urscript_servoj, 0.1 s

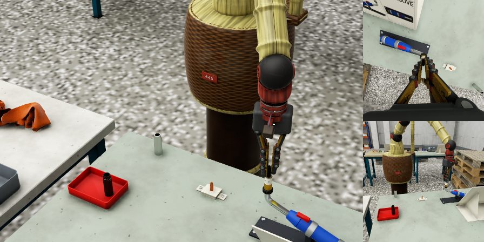R joints -37 43 19 71 0 46 -165, 595 428 222, 0 0 -100, 37 -93 0, 8. Torso joints 455. Base. Camera 1686 933 1209, -67 -47 -58, -56 83 -3
servoj([-0.6464, 0.7515, 0.3294, 1.2460, 0.0054, 0.8054, -2.8820])
rq_move(240)
set_torso([0.455])
set_base([0.000, 0.000, 0.0000])

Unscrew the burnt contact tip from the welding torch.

servoj([-0.6464, 0.7717, 0.2791, 1.2841, 0.0054, 0.7942, -2.8818])
rq_move(218)
set_base([0.000, 0.000, 0.0001])
